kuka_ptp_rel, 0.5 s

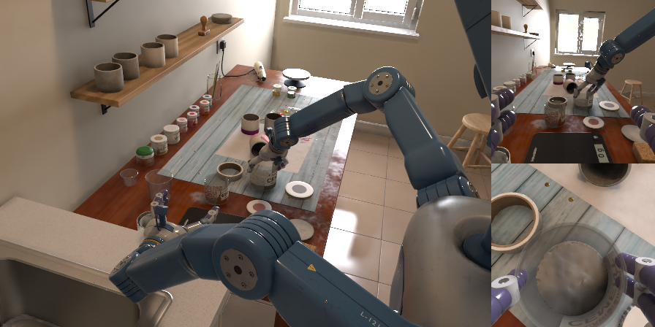R joints 137 55 84 -93 -34 167, 568 -637 71, 33 -41 -85, -78 -63 1, 84, tips 0 -53 146, 12 47 147, -12 49 147. L joints 112 -19 64 107 -82 -45, 630 -167 230, 0 -100 0, -100 0 0, 111, tips 0 65 145, 12 -64 147, -12 -64 147. Torso joints 640. Camera 293 522 832, 24 -81 -53, -95 -32 5

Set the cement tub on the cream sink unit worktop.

R: PTP_REL {A1 12.17, A2 4.44, A3 3.71, A4 0.30, A5 -7.49, A6 -9.74}
R: GRIP(69.2)
L: PTP_REL {A1 0.09, A2 0.01, A3 0.17, A4 0.03, A5 -0.06, A6 -0.10}
L: GRIP(111.9)
